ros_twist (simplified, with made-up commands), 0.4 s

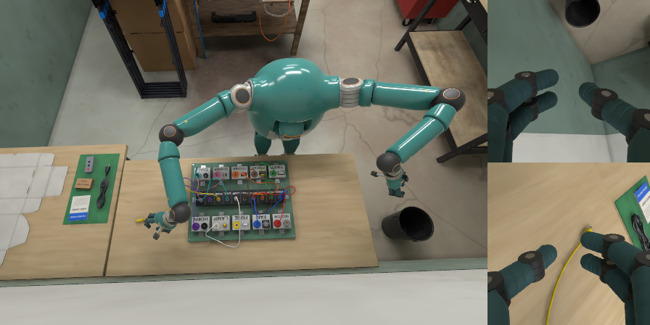R 558 -610 951, 8 -66 -75, -46 -69 55, 21, tips 0 -20 145, 12 19 146, -12 18 147. L 448 421 1017, 19 61 -77, -87 46 15, 18, tips 0 18 145, 12 -17 146, -12 -18 147. Base. Camera 690 -234 1951, -38 1 -93, 3 100 -1

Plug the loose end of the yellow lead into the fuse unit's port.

right_twist: {linear: {x: -0.035, y: -0.110, z: -0.005}, angular: {x: -0.18, y: -0.40, z: -0.30}}
right_gripper: {position: 0.021}
right_thumb: {thumb_x: 0.000, thumb_y: 0.000, thumb_z: 0.000}
right_index: {index_x: 0.000, index_y: 0.000, index_z: 0.000}
right_middle: {middle_x: 0.000, middle_y: 0.000, middle_z: 0.000}
left_twist: {linear: {x: 0.000, y: 0.000, z: 0.000}, angular: {x: 0.00, y: 0.00, z: 0.00}}
left_gripper: {position: 0.019}
left_thumb: {thumb_x: 0.000, thumb_y: 0.000, thumb_z: 0.000}
left_index: {index_x: 0.000, index_y: 0.000, index_z: 0.000}
left_middle: {middle_x: 0.000, middle_y: 0.000, middle_z: 0.000}
cmd_vel: {linear: {x: 0.000, y: 0.000}, angular: {z: 0.000}}
